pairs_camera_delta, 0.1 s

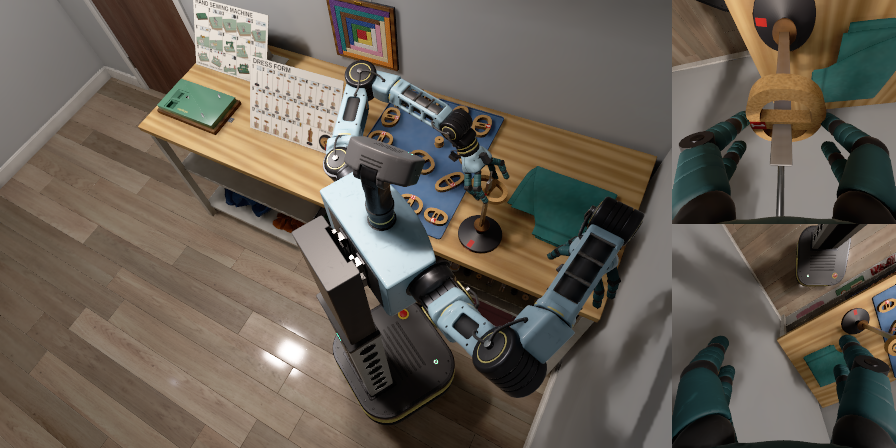R 518 105 1031, 16 50 85, -48 -71 51, 112, tips 19 -66 131, 19 66 131, -19 66 131, -19 -66 131. L 446 -107 1409, 55 72 42, 67 -69 28, 69, tips 18 44 131, 19 -41 131, -19 -51 131, -19 52 131. Base. Camera 1504, -16 -50 -85

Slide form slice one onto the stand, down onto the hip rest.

R: position x=+0 y=+0 z=+0 rotation rx=+0.0 ry=+0.0 rz=+0.0 | L: position x=+8 y=+26 z=+46 rotation rx=+0.0 ry=+0.0 rz=+0.0 grip=-15 thumb thumb_x=+0 thumb_y=-13 thumb_z=+0 index index_x=+0 index_y=+20 index_z=-2 middle middle_x=+0 middle_y=+0 middle_z=+0 ring ring_x=+0 ring_y=+0 ring_z=+1 | base forward=+0 left=+0 turn_left=+0.0
